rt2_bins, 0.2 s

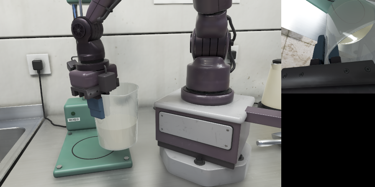R -205 179 172, 8 0 -100, 100 -3 8, 7. Camera -520 -162 343, 78 56 -28, 57 -82 -3

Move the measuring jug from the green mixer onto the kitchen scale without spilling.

0 150 128 147 128 128 125 255
